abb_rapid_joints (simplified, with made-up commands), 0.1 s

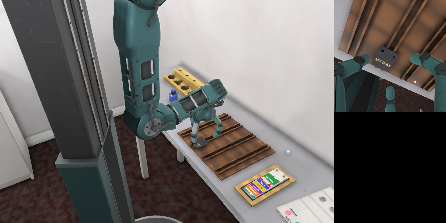R joints -37 -11 105 39 -88 97, 233 199 59, 1 0 -100, 50 -87 1, 84, tips 0 -50 153, 44 25 153, -44 25 153. Torso joints 821. Base. Camera 151 -603 752, -5 81 -58, 100 2 -5
MoveAbsJ [-36.8,-11.3,105.0,39.1,-88.2,97.3], v10, fine, tool0;
g_MoveTo 84.2;
Set_thumb [0.0,-50.3,152.8];
Set_index [43.8,25.3,152.6];
Set_middle [-43.6,25.2,152.5];
Set_torso [820.5];
Set_base [0.0,0.0,0.0];

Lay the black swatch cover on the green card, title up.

MoveAbsJ [-37.5,-11.1,104.7,39.8,-88.0,98.1], v60, fine, tool0;
Set_thumb [0.0,-50.5,152.8];
Set_index [44.0,25.5,152.6];
Set_middle [-43.8,25.4,152.5];
